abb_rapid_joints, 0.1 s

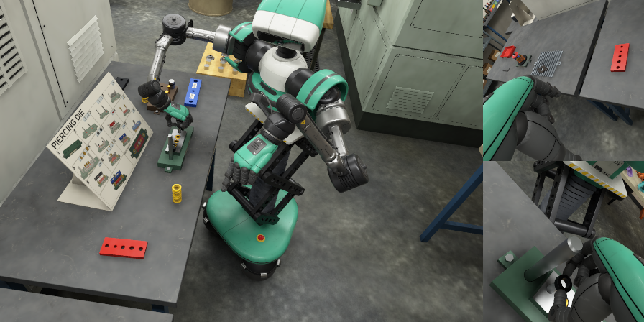R joints 103 54 -110 102 -52 86 72, 370 -185 928, -1 0 -100, -86 50 0, 10, tips 18 28 106, 18 63 108, 6 44 71, -10 40 63, -21 40 57. L joints 71 59 -23 104 65 -105 25, 500 339 1189, 0 0 -100, -100 0 0, 72, tips 15 12 123, 16 -105 124, 6 -43 75, -10 -40 66, -21 -39 60. Torso joints 270. Base. Camera 930 758 1849, -50 -50 -70, -78 62 11
T_ROB_R: MoveAbsJ [102.8,53.5,-109.7,102.3,-52.4,85.9,72.0], vmax, fine, tool0;
T_ROB_R: g_MoveTo 10.3;
T_ROB_R: Set_thumb [17.7,27.9,106.1];
T_ROB_R: Set_index [17.8,62.8,108.2];
T_ROB_R: Set_middle [6.2,43.6,70.7];
T_ROB_R: Set_ring [-10.3,40.2,63.1];
T_ROB_R: Set_little [-21.5,39.9,56.7];
T_ROB_L: MoveAbsJ [70.6,58.5,-22.5,104.4,65.0,-104.7,25.0], vmax, fine, tool0;
T_ROB_L: g_MoveTo 71.7;
T_ROB_L: Set_thumb [15.2,12.3,123.0];
T_ROB_L: Set_index [15.6,-105.5,123.8];
T_ROB_L: Set_middle [6.2,-43.3,74.8];
T_ROB_L: Set_ring [-9.7,-40.0,66.1];
T_ROB_L: Set_little [-21.4,-39.1,60.1];
Set_torso [269.6];
Set_base [0.0,0.0,0.0];

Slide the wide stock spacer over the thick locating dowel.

T_ROB_R: MoveAbsJ [102.4,53.6,-109.5,101.6,-51.6,86.1,71.1], vmax, fine, tool0;
T_ROB_R: g_MoveTo 8.5;
T_ROB_R: Set_thumb [17.5,28.7,105.6];
T_ROB_R: Set_index [18.1,60.6,106.7];
T_ROB_R: Set_middle [6.1,43.6,70.7];
T_ROB_R: Set_ring [-10.5,40.3,63.0];
T_ROB_R: Set_little [-21.1,40.0,56.6];
T_ROB_L: g_MoveTo 71.5;
T_ROB_L: Set_thumb [15.1,12.0,123.1];
T_ROB_L: Set_index [15.7,-105.7,124.2];
T_ROB_L: Set_middle [6.2,-43.3,74.6];
T_ROB_L: Set_ring [-10.2,-39.5,66.2];
T_ROB_L: Set_little [-21.1,-39.2,60.0];
Set_base [-0.1,0.0,0.0];
